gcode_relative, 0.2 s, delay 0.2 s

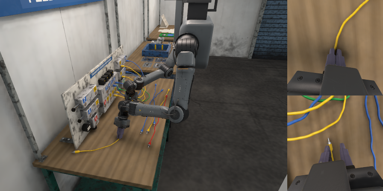R 414 18 68, 1 -38 -93, -100 -4 0, 26. L 415 348 17, 12 36 -93, 95 -31 0, 6. Base. Camera 32 1247 871, 20 -85 -49, -97 -22 -2

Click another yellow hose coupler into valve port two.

T1 G91 G1 X9.9 Y0.7 Z-13.3 A0.0 B0.0 C0.4 S23.4
T2 G91 G1 X0.0 Y0.0 Z0.0 A0.0 B0.0 C0.0 S7.1
